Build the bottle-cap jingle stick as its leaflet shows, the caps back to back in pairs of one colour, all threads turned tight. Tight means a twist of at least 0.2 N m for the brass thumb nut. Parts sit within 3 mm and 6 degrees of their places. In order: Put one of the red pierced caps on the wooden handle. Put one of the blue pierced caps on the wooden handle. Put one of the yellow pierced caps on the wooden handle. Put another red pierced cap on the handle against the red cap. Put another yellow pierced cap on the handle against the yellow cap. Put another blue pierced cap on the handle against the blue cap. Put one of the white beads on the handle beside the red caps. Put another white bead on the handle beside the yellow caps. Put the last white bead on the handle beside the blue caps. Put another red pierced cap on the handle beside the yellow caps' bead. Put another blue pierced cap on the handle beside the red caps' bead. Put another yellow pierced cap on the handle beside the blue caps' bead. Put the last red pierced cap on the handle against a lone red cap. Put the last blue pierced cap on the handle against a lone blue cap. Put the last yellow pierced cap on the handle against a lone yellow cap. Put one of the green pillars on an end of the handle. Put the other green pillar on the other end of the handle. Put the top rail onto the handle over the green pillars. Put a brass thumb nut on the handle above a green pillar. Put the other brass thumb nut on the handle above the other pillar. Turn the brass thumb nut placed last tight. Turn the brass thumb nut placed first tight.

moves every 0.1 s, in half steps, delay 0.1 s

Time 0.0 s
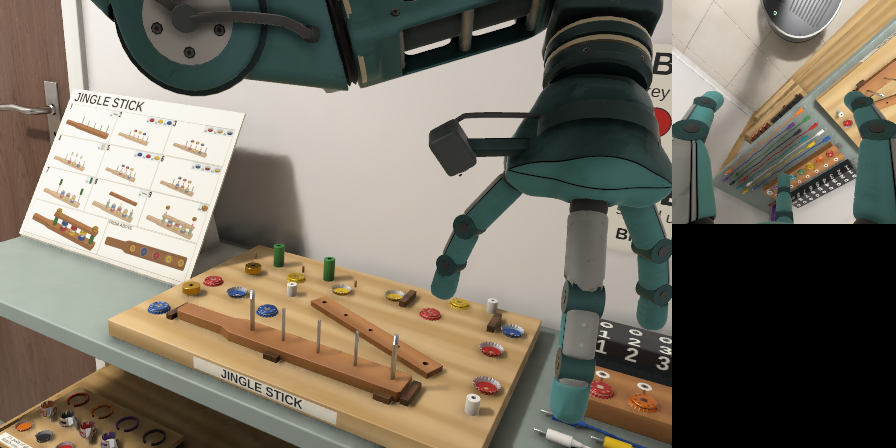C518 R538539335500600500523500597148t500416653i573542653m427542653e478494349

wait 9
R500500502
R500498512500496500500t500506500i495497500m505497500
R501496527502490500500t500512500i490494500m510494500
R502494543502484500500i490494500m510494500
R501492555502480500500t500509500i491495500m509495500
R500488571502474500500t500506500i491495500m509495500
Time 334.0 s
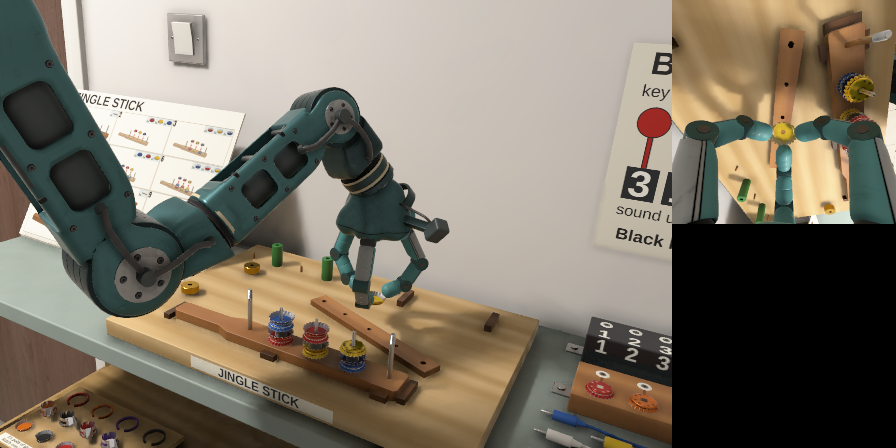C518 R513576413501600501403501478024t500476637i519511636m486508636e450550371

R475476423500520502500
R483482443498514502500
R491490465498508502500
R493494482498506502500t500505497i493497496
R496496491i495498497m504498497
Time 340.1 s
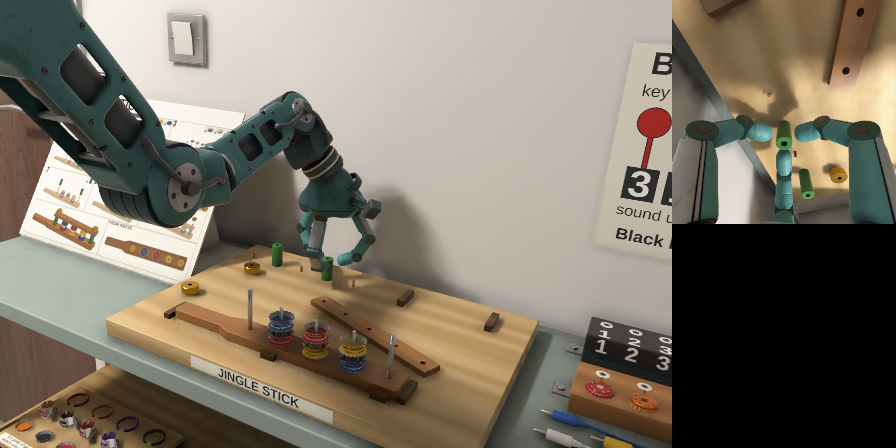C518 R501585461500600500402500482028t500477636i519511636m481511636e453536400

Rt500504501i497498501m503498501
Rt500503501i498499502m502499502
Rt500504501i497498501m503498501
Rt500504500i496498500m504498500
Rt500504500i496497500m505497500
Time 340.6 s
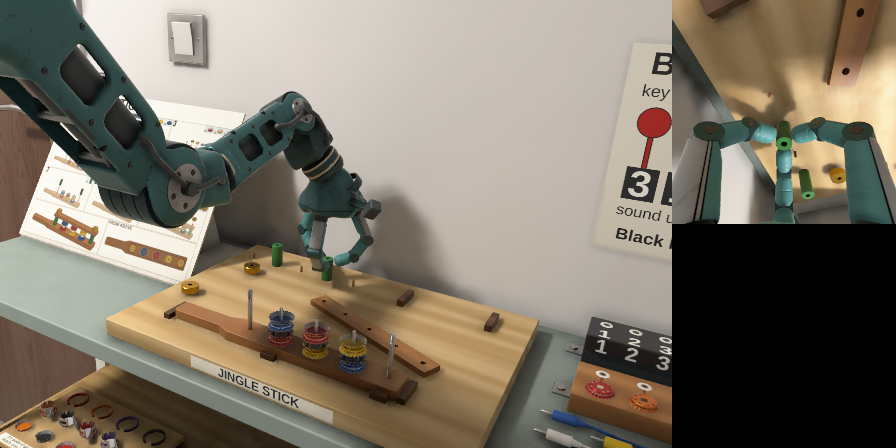C518 R501585461500600500402500482018t500482637i515509637m485509637e453537400

Rt500504500i495497500
Rt500501499i498499498m502499498
Rt500503497i494497495m506497495
Rt500506494i490494491m510494491
hold
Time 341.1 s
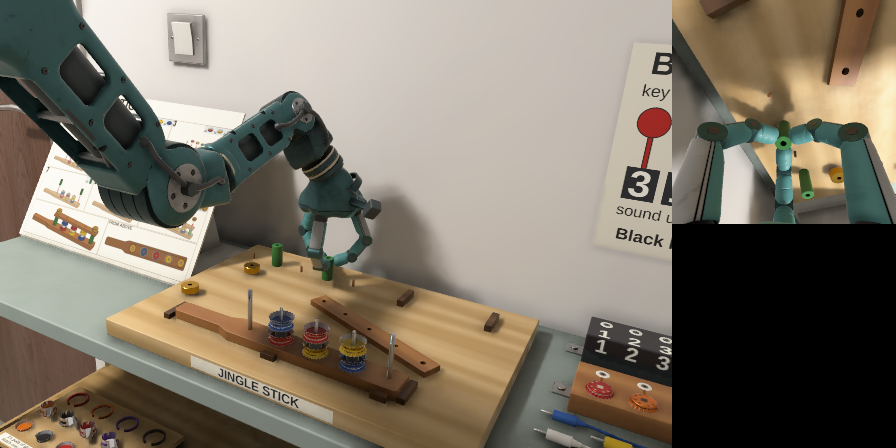C518 R501585461500600500402500482012t500485636i512507636m488507636e453537400

R500498500t500506496m509495493
R500494500m509495494
R498480498
R494468489
R479464461500496500500
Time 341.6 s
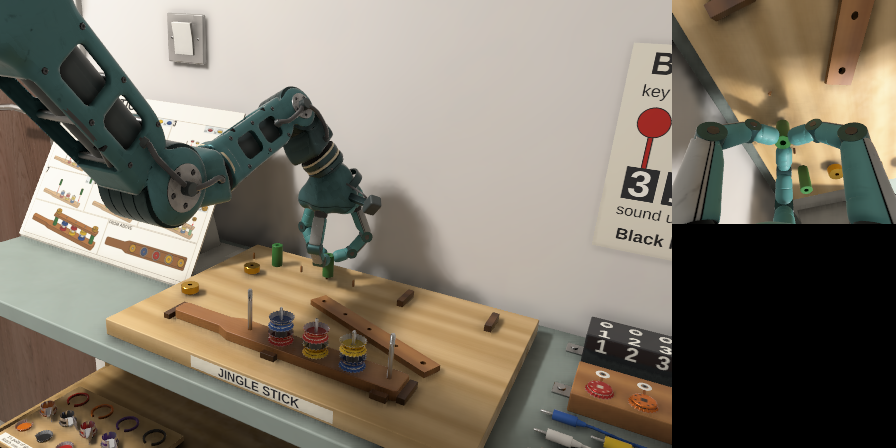C518 R501581460500600500402500482012t500484636i512507636m488507636e453537399

R462466433500492500500
R454468415498490500500
R451470409498488500500
R450472406498488502500
R450472406498488502500
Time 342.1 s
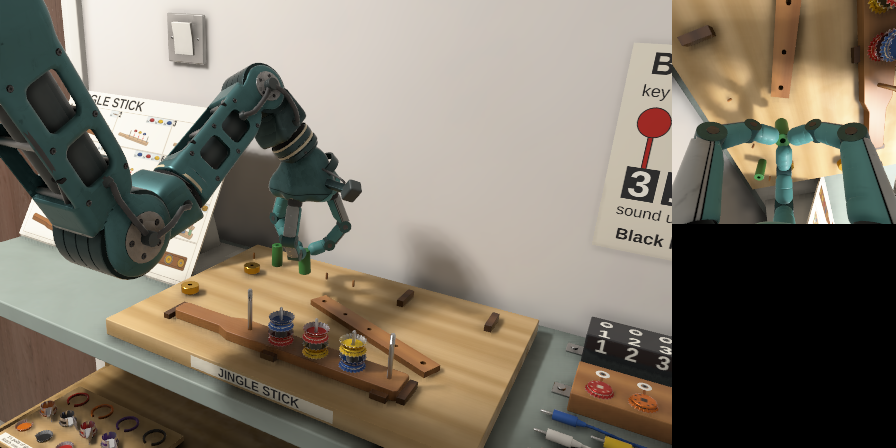C518 R489573439501600501404501473012t500484636i512507636m488507636e444548384

R449472408498488502500
R451472410500488502500
R455476420500488502500
R462480433498490502500i492495494
R476488456
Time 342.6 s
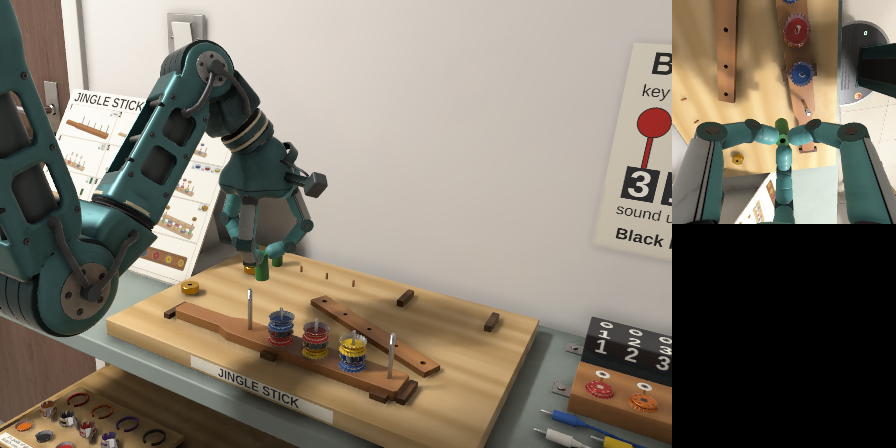C518 R477566418500600501407501463012t500484636i512507636m488507636e437553369

R488494477498496502500
R494498489
R495498493
R497498495
hold
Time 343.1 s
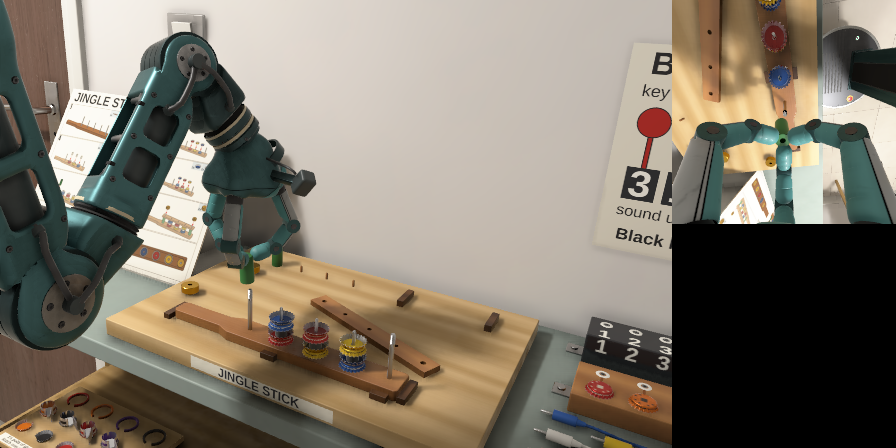C518 R475565414500600500408500461012t500484636i512507636m488507636e436554367

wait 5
Ri492494494m508494494
Ri492494494m508494494
Ri492494494m508494494
R503502496498500500500i492494494m508494494
R506508493493500503500i492494494m508494494
R508512491491500504500i492494494m508494494
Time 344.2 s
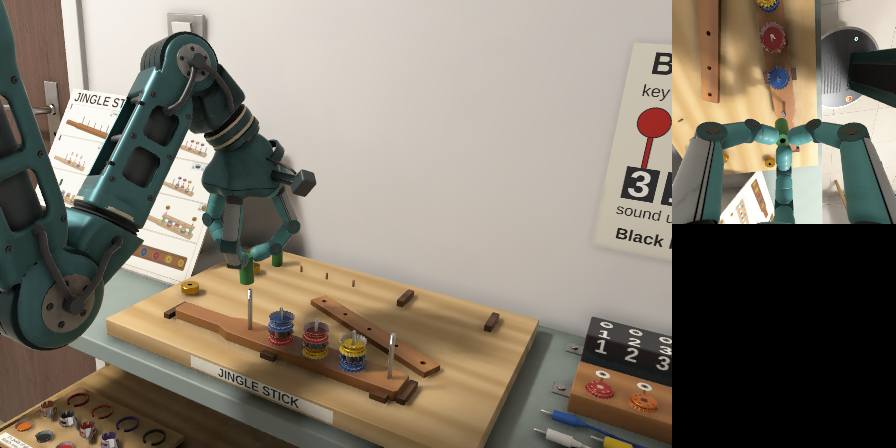C518 R476566413499600498408498461012t500484636i512507636m488507636e436554367

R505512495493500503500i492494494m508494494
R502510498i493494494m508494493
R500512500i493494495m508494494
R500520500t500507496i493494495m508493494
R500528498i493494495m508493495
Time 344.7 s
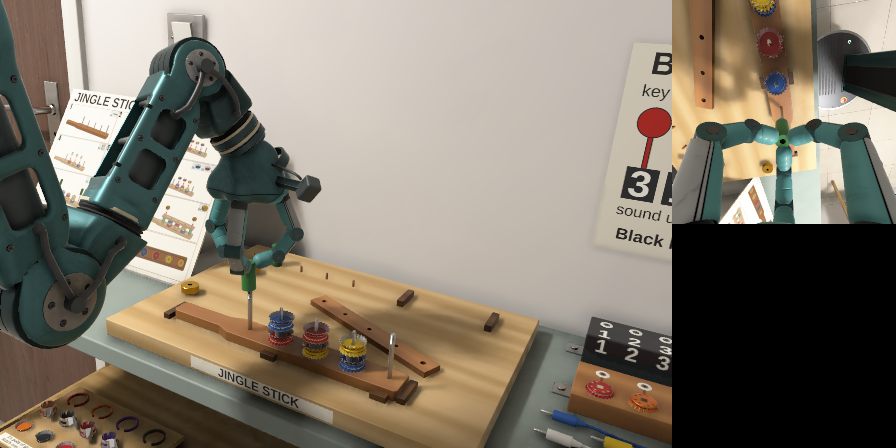C518 R476567413498600496408497461012t500484635i512507635m488507635e436554367

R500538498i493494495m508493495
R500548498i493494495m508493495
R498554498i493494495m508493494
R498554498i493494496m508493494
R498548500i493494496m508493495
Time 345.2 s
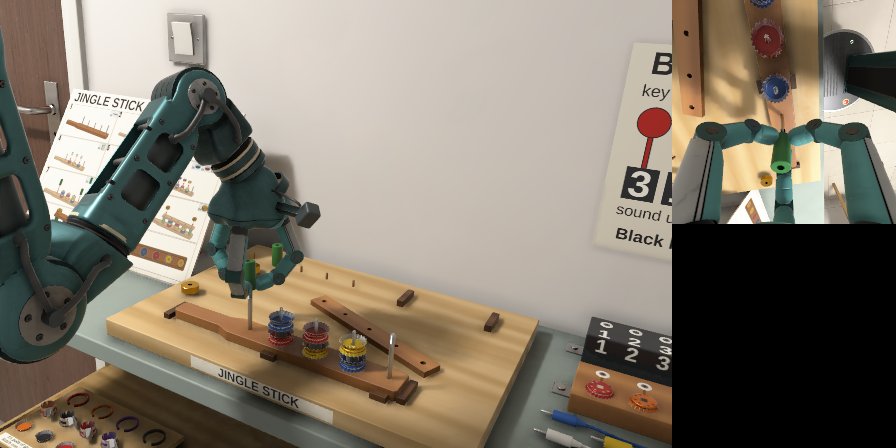C518 R476577412498600495408496462011t500484635i512507635m489507635e433555361

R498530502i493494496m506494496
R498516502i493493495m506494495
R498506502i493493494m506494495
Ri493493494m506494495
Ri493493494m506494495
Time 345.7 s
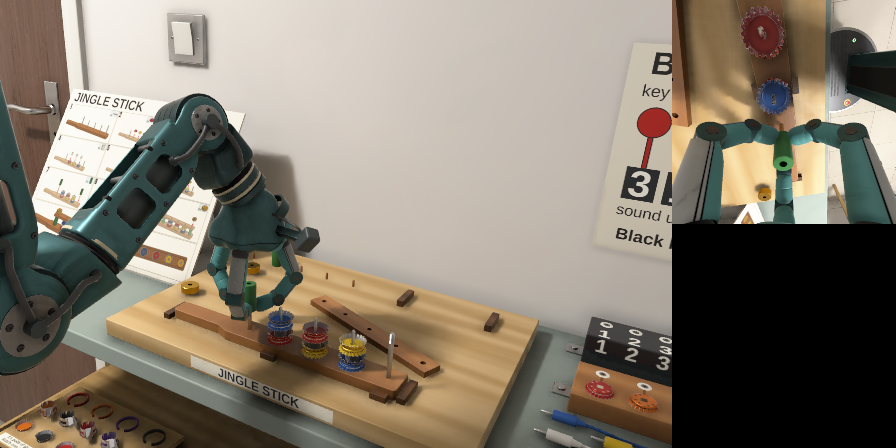C518 R476581412498600495408496462012t500484636i512507636m489507635e431555359

Ri493493493m506494495
R500502502500500498500i493493493m506493495
R500504500505500497500i493493494m506493496
R500506498507500497500i493493494m506493495
R500510498507500497500t500507495i493493494m506493495
R500516498505500497500i493493494m506493495
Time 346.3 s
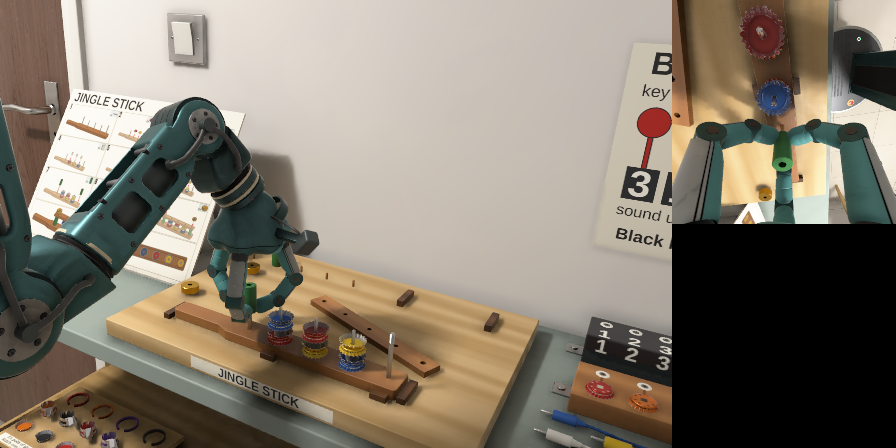C518 R477582412499600499408499461012t500484636i512507636m488507635e430555356

R502520500i493493494m506493495
R502518500i493493494m506493495
R500514500i493493494m506493495
R500512500i493493494m506493495
Ri493493494m506493495
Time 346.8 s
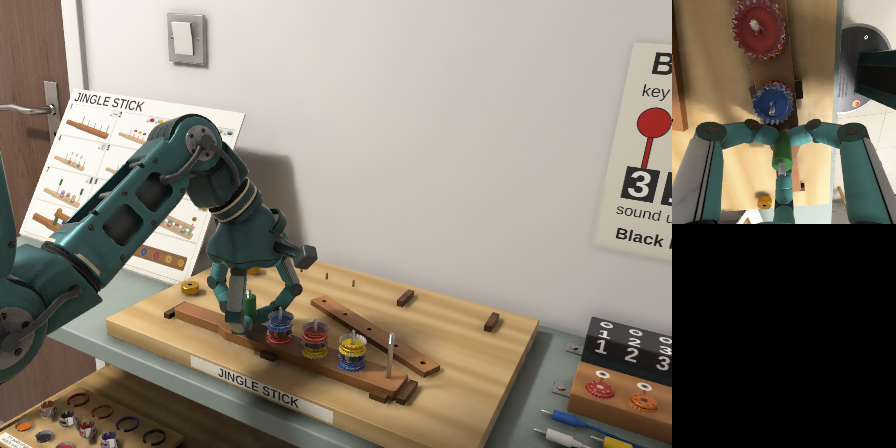C518 R477586412500600500408500461012t500484635i512507636m488507635e428555354

Ri493493494m506493495
Ri493493494m506493496
R502502500i493493494m506493496
Ri493493494m506493496
Ri494493494m506493495
R500500500i494493494m506493495
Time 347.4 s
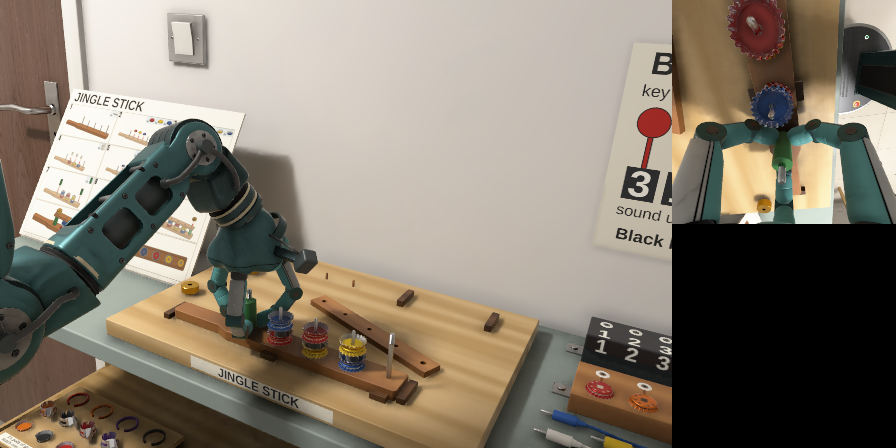C518 R477587412500600500408500461012t500484635i512507635m488507635e428555354

Rt500506496i495494495m505494496
Rt500502499i498498499m502498499
R500498500t500499500i501500500m499500500
R500496500t500499500
R500494500t500498500i502501500m498501500
R500482500t500498500m498501500
R500466502t500495500i506503500m494503500
R501442506500510500500t500495500i506503500m494503500
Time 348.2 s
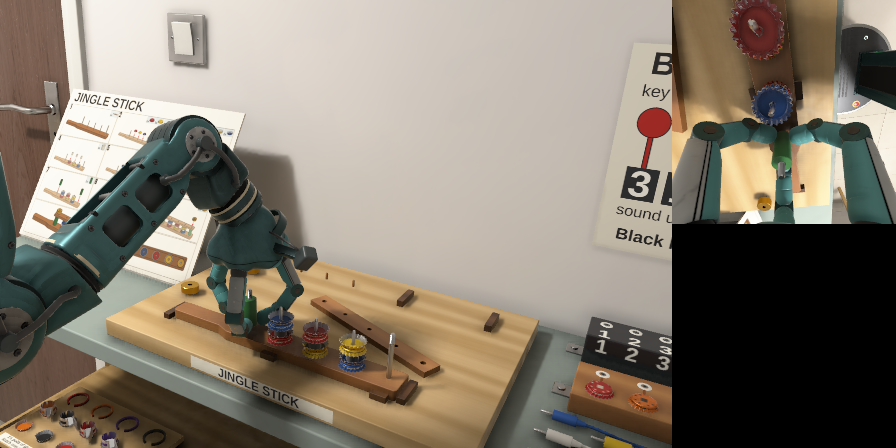C518 R477584412500600500408500462017t500481636i514508636m486508636e429555355

R501426515500522500500t500497500
R503434544500530500500m497501501
R503458574500532502500
R505482595498534502500
R506498601498534500500
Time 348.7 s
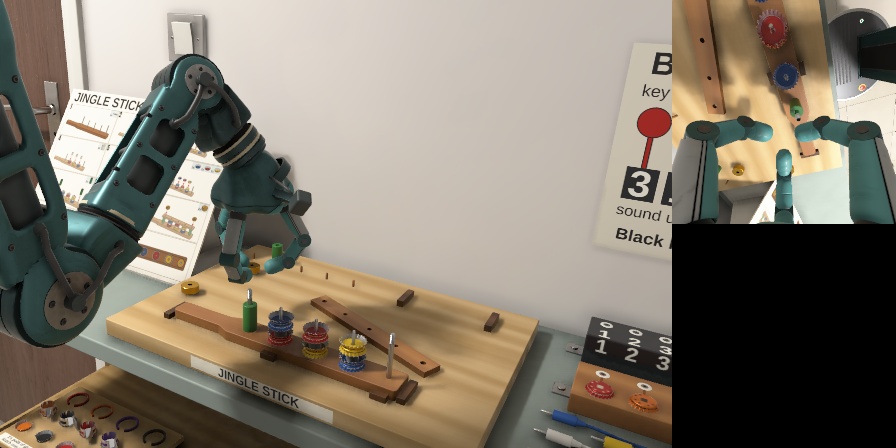C518 R477570423500600501401500483028t500477636i519511636m481511636e438552375

R506506603500528500500
R504508601502520500500
R505508599502512500500
R507508599
R506510601
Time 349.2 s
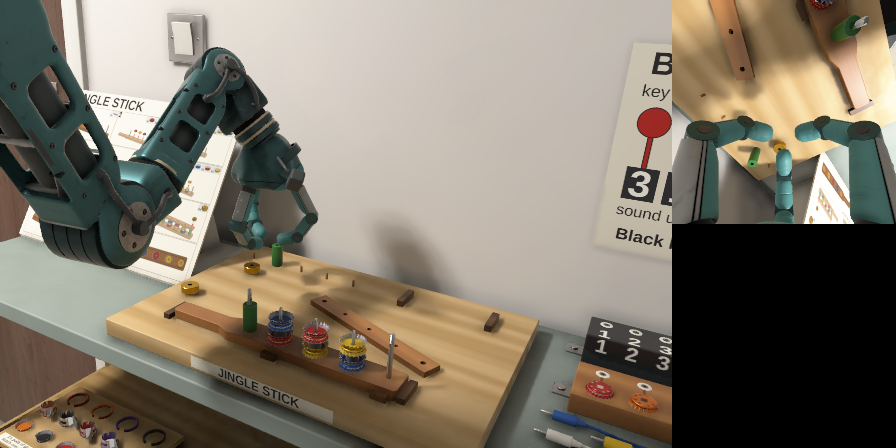C518 R479572450500600500400500503028t500477636i519511636m480511636e442542397

R505514597
R504520582
R504526562
R503526537
R501522515
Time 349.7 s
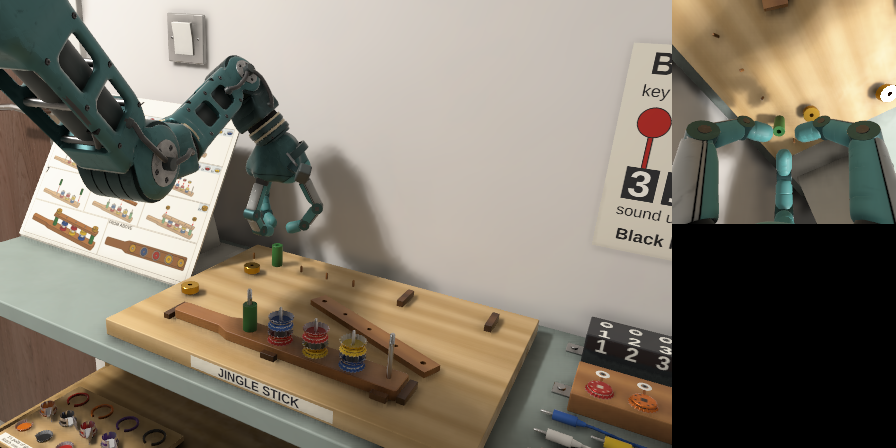C518 R480576471500600500400500503028t500477636i519511636m480511636e444531410

R502516502
R500508500
R500502500
hold
hold
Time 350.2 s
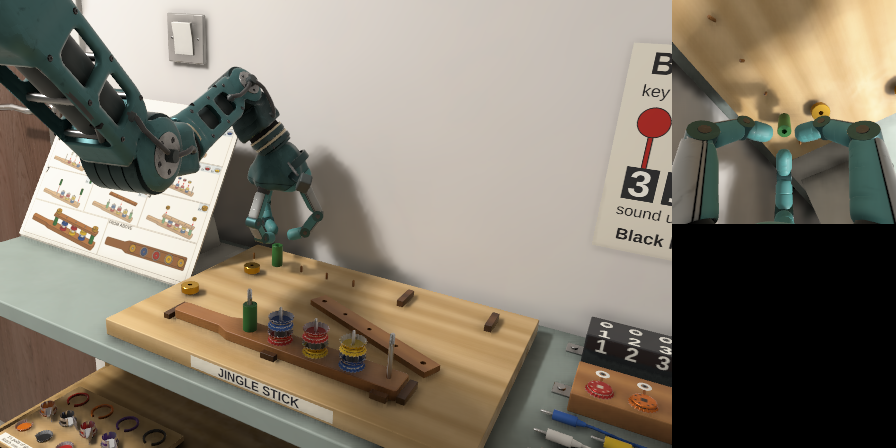C518 R480579473500600500400500503028t500477636i519511636m480511636e444531410

R500510500
R498520500
R498524500
R500522500
R500518500
R500512500
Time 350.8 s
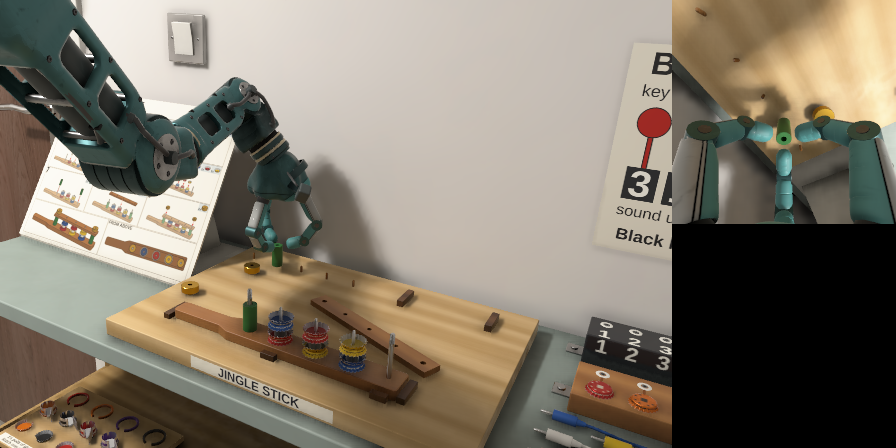C518 R480584473500600500400500502028t500477636i519511636m480511636e444531410

hold
hold
hold
R500504498t500505500i496498500m504498500
R500506498
R500506498t500505500m504497500
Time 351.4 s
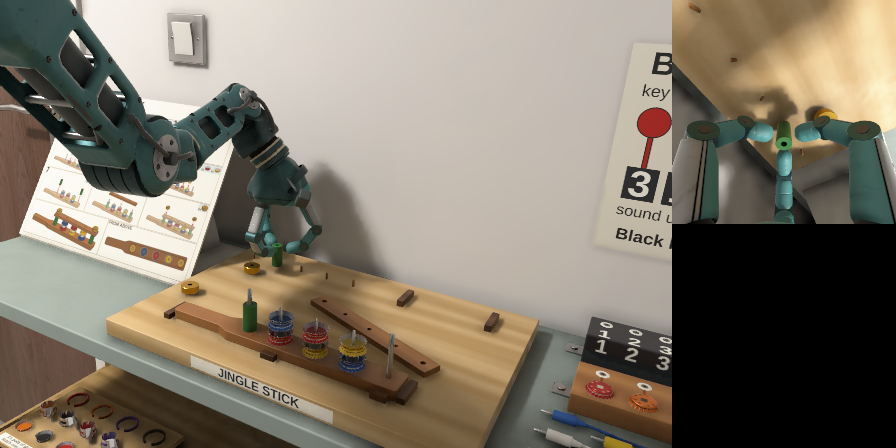C518 R480586472500600500400500502025t500480636i518510636m482511637e444532409

R500504500t500504500i496498500m504497500
Ri496498500m504497500
Rt500503500i496498500m504497500
Rt500501500i498499500m500500499
Rt500502498i496498497m504498496
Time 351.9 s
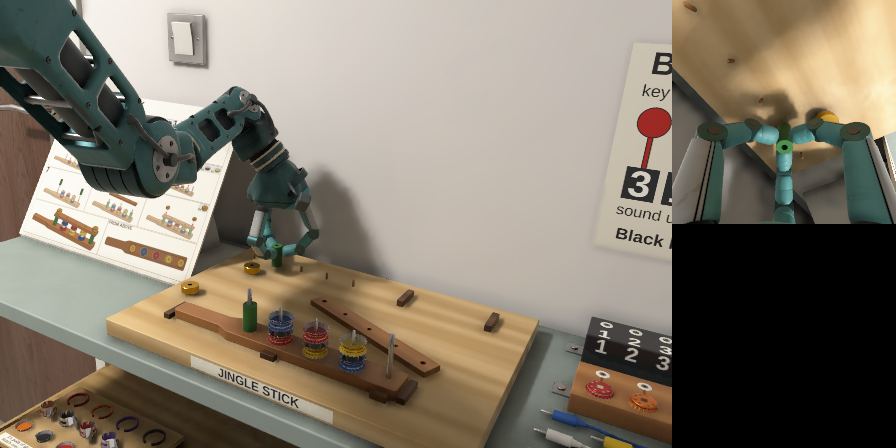C518 R480586472500600500400500503014t500484636i514508637m487508637e444532409

Rt500505496i492495494m509495493
Rt500508494i489493491m512493491
Rt500507495
R500496498t500506496
R500492498
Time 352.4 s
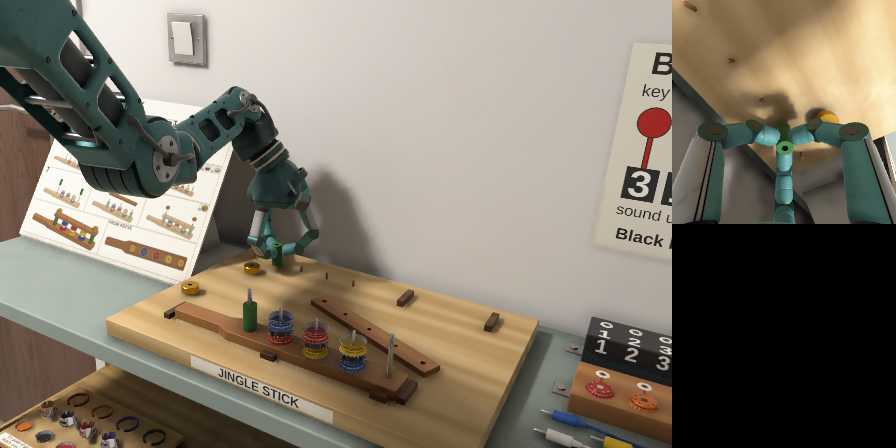C518 R480586472500600500400500502012t500486635i513507636m487507635e444532409

R502488498
R504478493
R510470482
R522472453498502500500
R535476427498504500500
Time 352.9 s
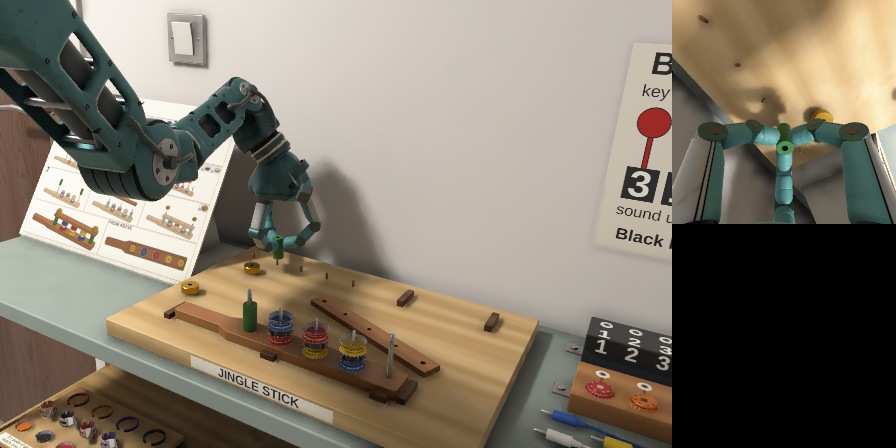C518 R482581470500600500400500503012t500486635i513507636m487507635e445534406

R543480411500504500500
R546482405500506500500
R546482403
R546482405498506500500
R544484405498506500500
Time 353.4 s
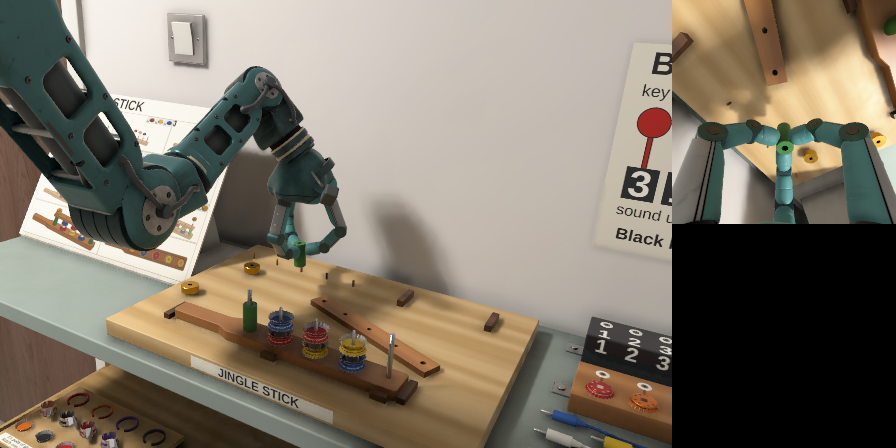C518 R493576446500600500400500507012t500486635i513507636m487507635e448544391

R546484405500506500500
R546482405500506500500
R546482405498506500500
R546482405498504500500
R544482405498504500500
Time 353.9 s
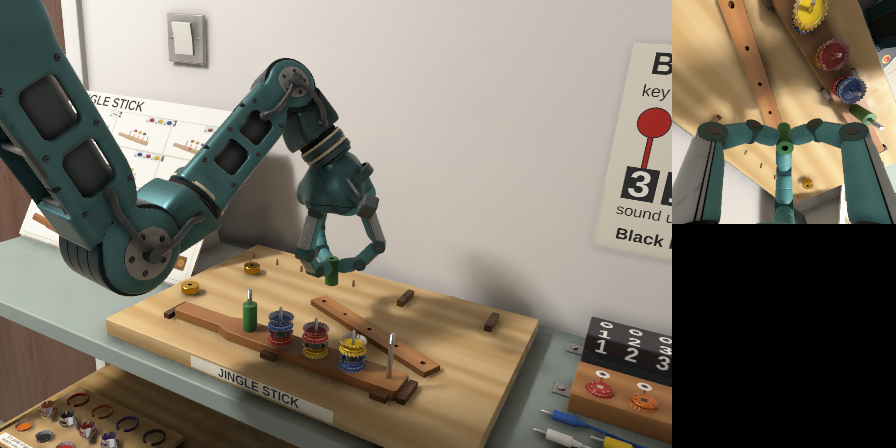C518 R505571420500600500401500512012t500486635i513507636m487507635e451548378

R544482405498506500500
R543484407500506500500
R539486420500506500500i489493491m510494493
R534488433
R521492455498502500500
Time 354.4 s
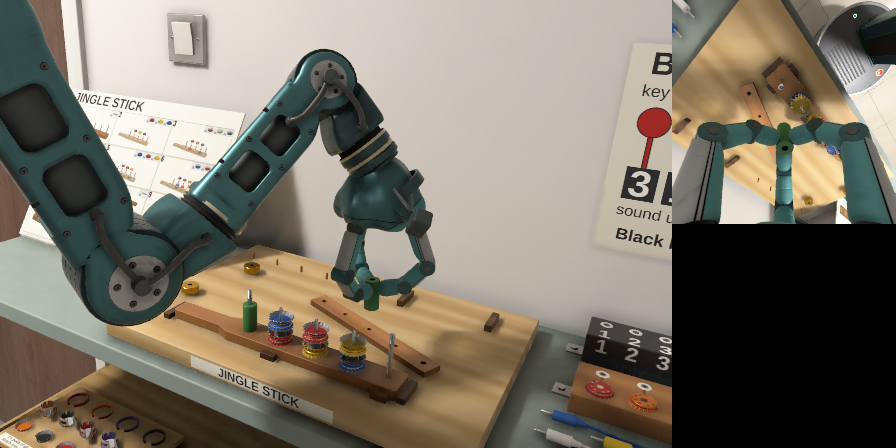C518 R516567397500600501401500517012t500486635i513507636m487507635e455549370

R511496476
R506498489
R504498493
R503498495
hold
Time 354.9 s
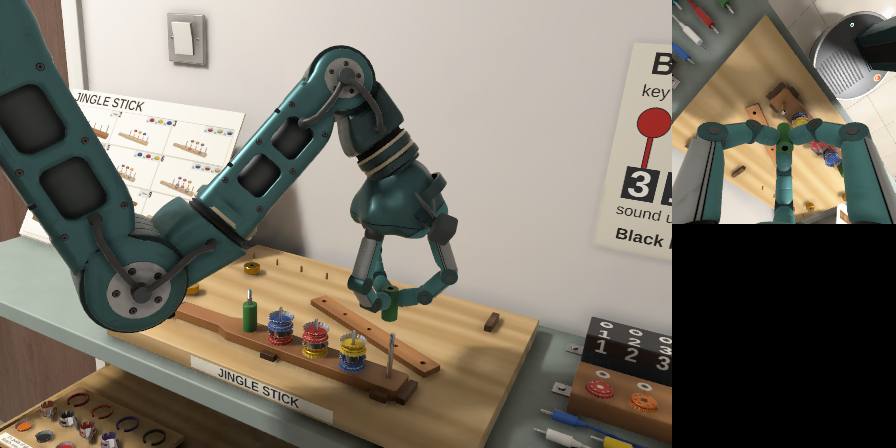C518 R519566391500600500402500518012t500486635i513507635m487507635e456549369

hold
hold
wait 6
R502506490
R506512483
R505514487
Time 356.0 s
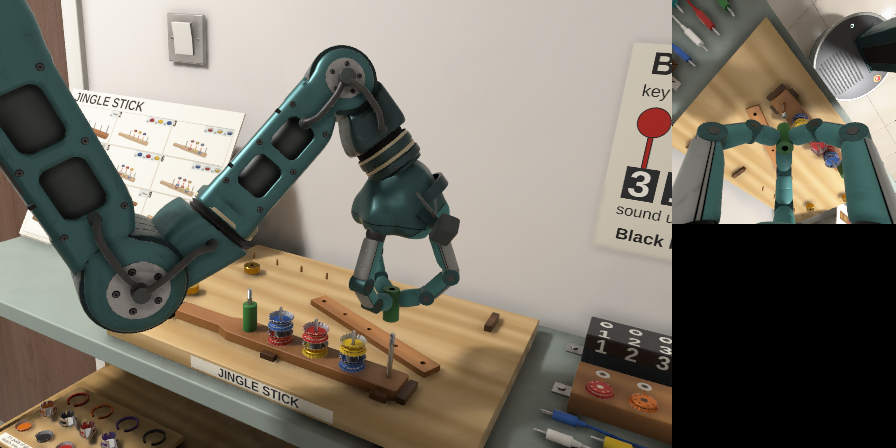C518 R519567390500600500402500518012t500486635i513507635m487507635e455549368

R501512494
R500512500
R500512502
R500516500
R500522500
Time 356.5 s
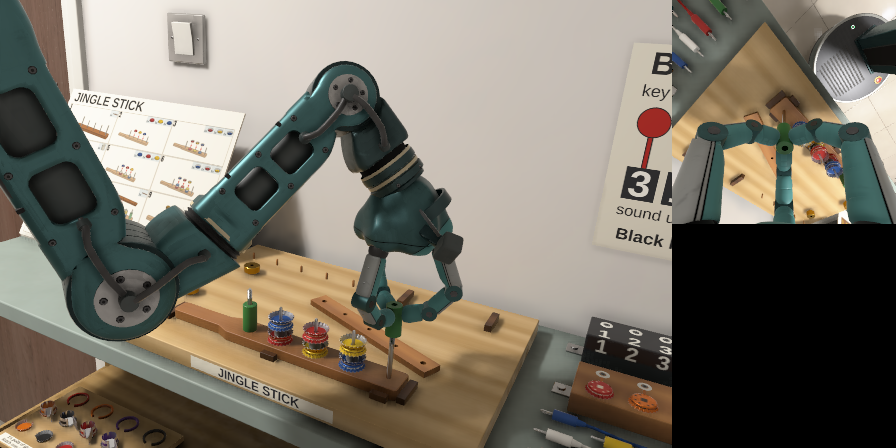C518 R519570389500600500402500518012t500486635i513507635m487507635e454550366

R500532500
R500540500
R500544500
R500540500
R500528500
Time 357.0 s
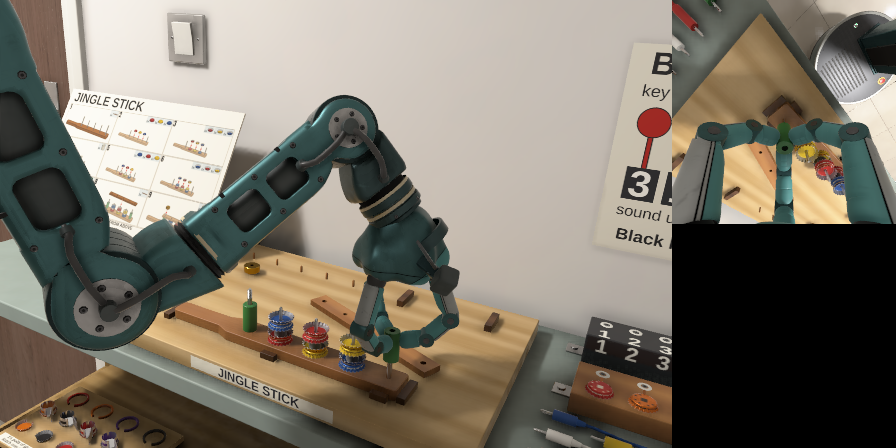C518 R520580389500600500402500518012t500486635i513507635m487507635e450552364

R500518500
hold
hold
hold
Rt500503499i494496496m505497497
Rt500501500i499500500m501500500
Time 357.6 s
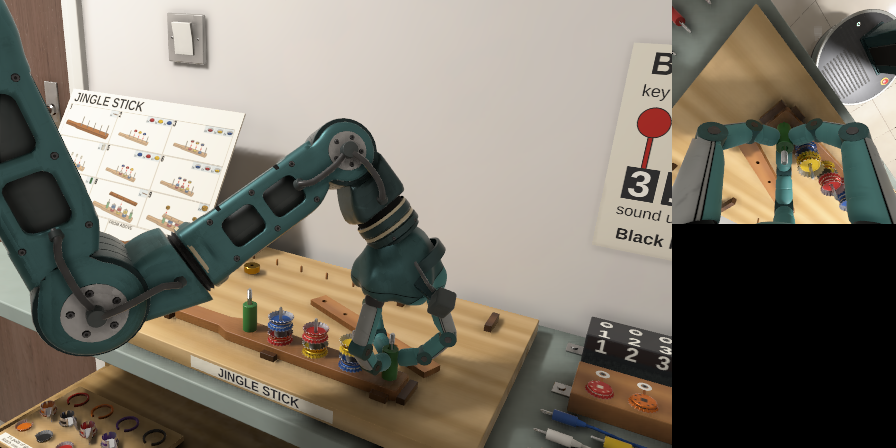C518 R520583389500600500402500518012t500486635i513507635m487507635e449552364

R500498500t500499500i501500500m499500500
Rt500498500i501501500m498501500
Rt500497499i502501499m498501499
Rt500497499i502501499m498501499
Rt500491500i508504500m492504500
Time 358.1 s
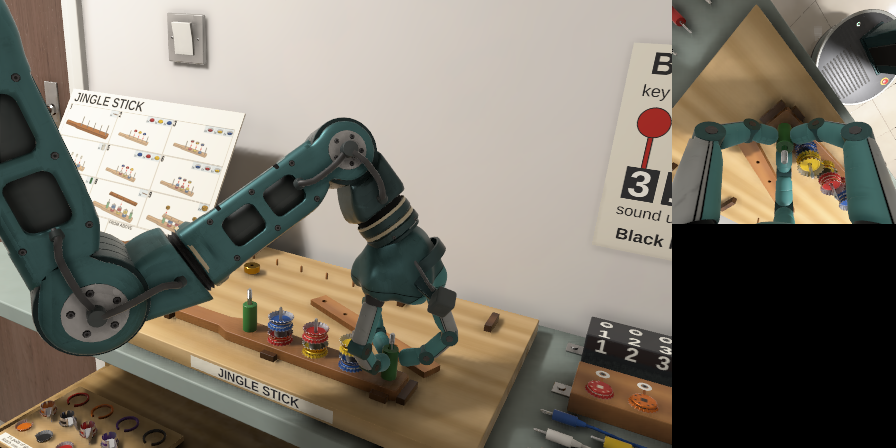C518 R520583389500600500402500518018t500482635i515509635m485509635e449552364

Rt500486502i512507501m488507501
Rt500487502i511507501m488507501
Rt500492502
hold
Rt500499500
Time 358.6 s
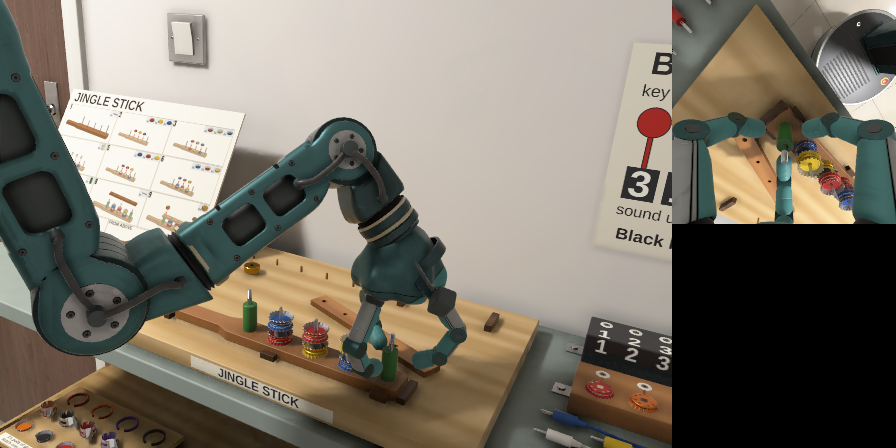C518 R520583389500600500402500518047t500468637i527516636m472516636e449552364

hold
R500498500
R500488500
R500476500
R498468518500504500500
R496468548500508500500
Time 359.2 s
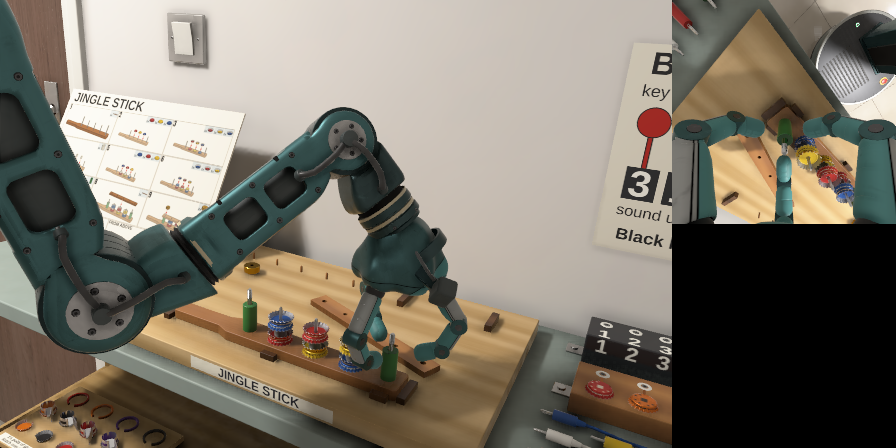C518 R519578390500600500402500519048t500468637i528516636m472516636e450551365

R495476575500512500500
R494490591500514502500
R493504595500514502500
R494514591500514500500
R495526575500514500500
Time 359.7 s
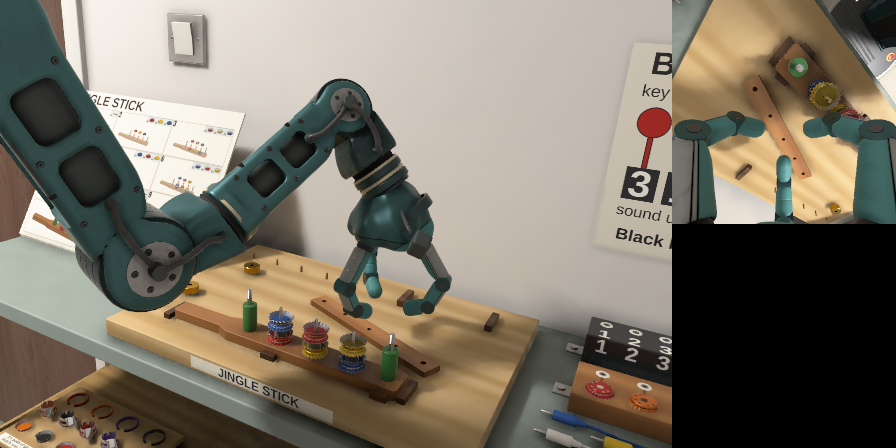C518 R518577412500600499405500530048t500468637i528516636m472516636e456546378

R498538553502512500500
R498538530502508500500
R500528512
R500516502
R498510500
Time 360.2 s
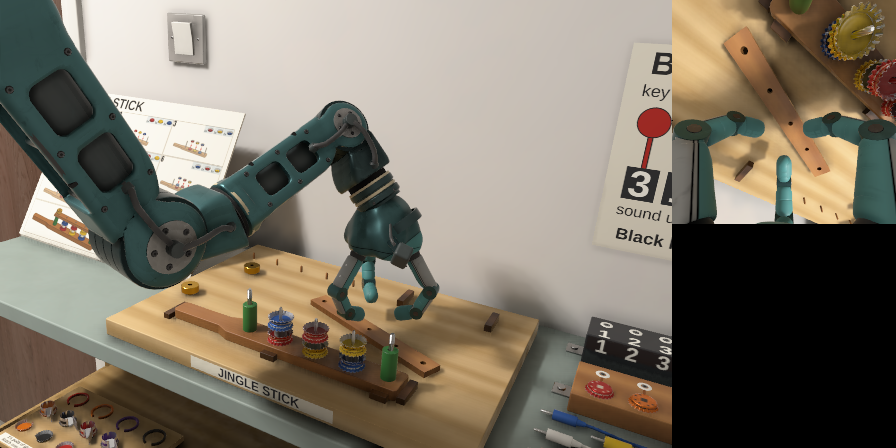C518 R518585420500600500407500536048t500468637i528516636m472516636e456545381

R500504500
hold
hold
R500510498
R501518496500502500500
R499524496
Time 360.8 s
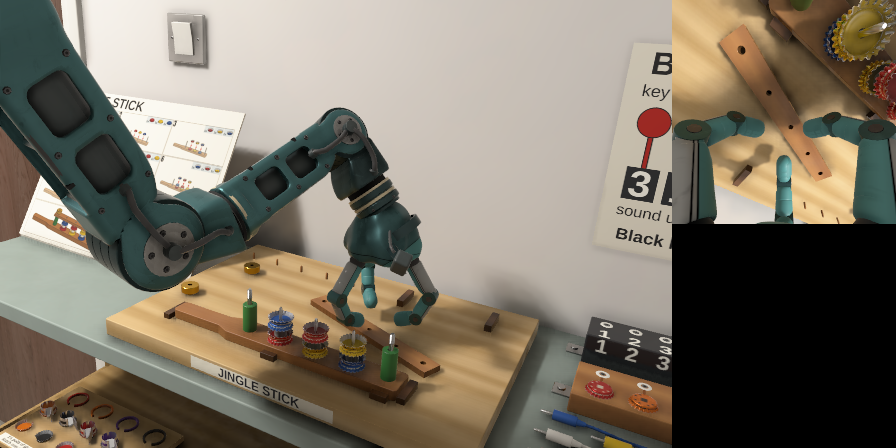C518 R518587420500600500407500536048t500468637i528516636m472516636e456545381

R500522498
R500518500
R500512500
hold
hold
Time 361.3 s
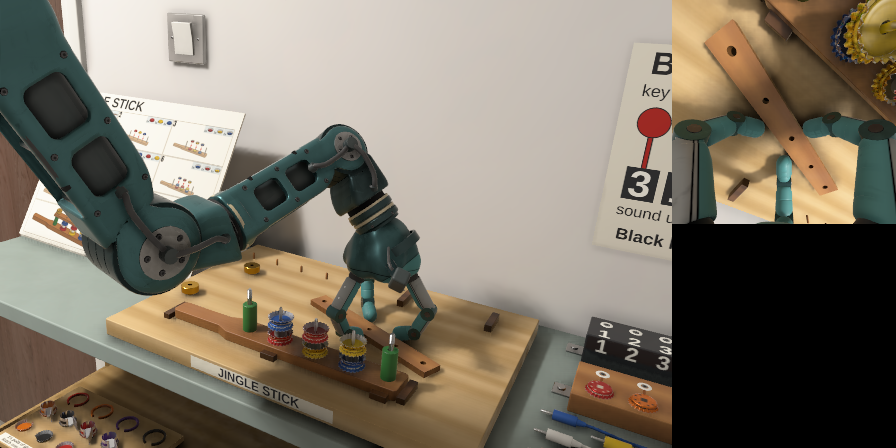C518 R518591419500600500407500537048t500468637i528516636m472516636e455546380

hold
Rt500505500i496498500m504497500
hold
Ri496498500
Rt500505500i496498500m504498500
Rt500505500i501500500m504498500
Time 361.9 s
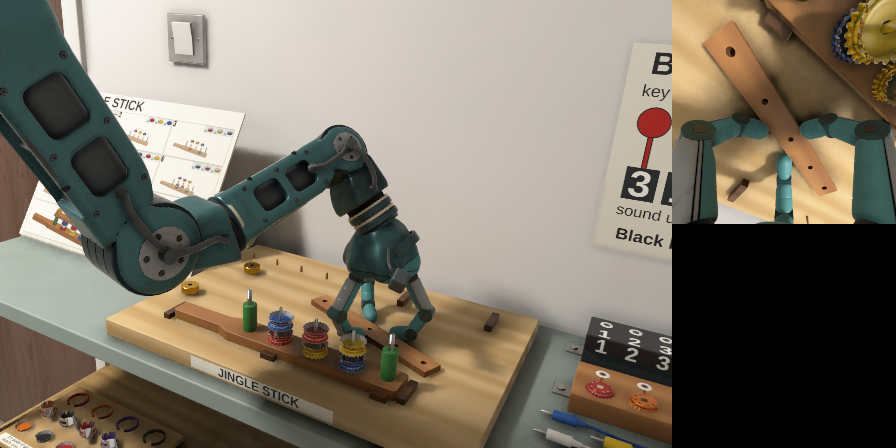C518 R518591419500600500407500537039t500473637i525514637m476514636e455546380

Rm504498500
Rt500504499m504497500
Rt500498499m504497500
Rm504497500
Rm505497500
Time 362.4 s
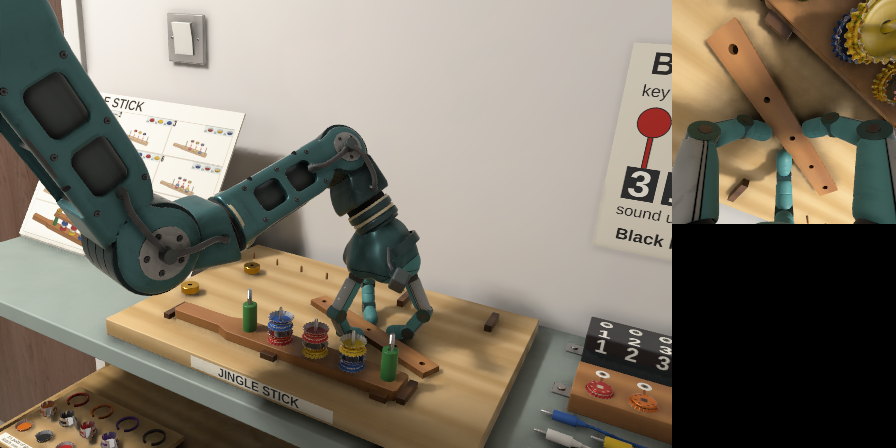C518 R518591419500600500407500537036t500475636i527515637m481511637e455546380

Rm502499499
Rt500503499i495497498m504498497
Rt500506497i491495495m507496494
Rt500508496i488493493m510494492
Rm510494493
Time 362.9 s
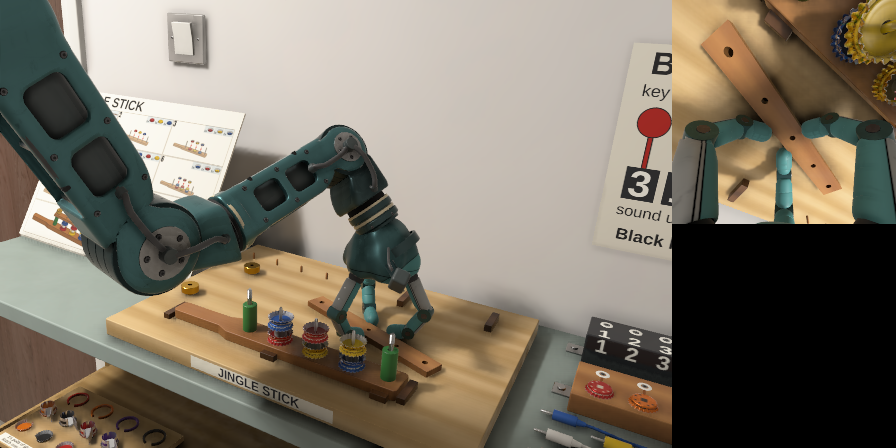C518 R518591419500600500407500537031t500477635i526515636m483510636e455546380

Rm509495494
hold
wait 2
R500498500
R498490500500498500500
R493478496500496498500
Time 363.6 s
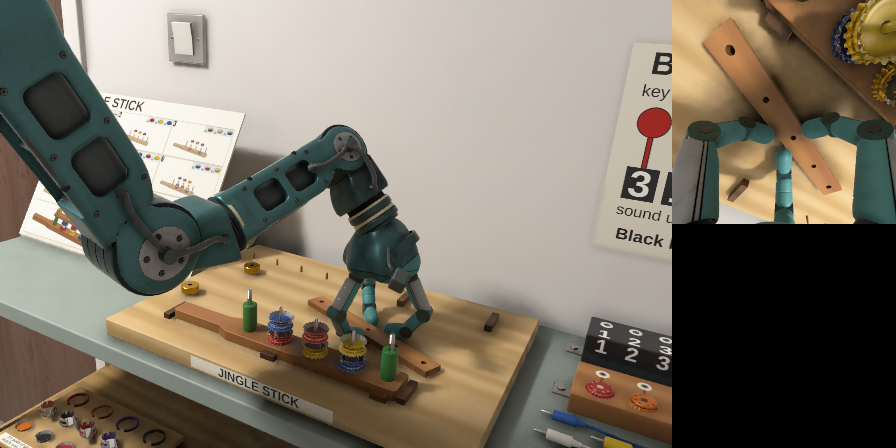C518 R518590419500600500407500536030t500479634i527515636m484509635e455546380

R482464486500490500500
R469454473500478500500
R458446465500470500500
R453446460500468500500
R455450462500468500500
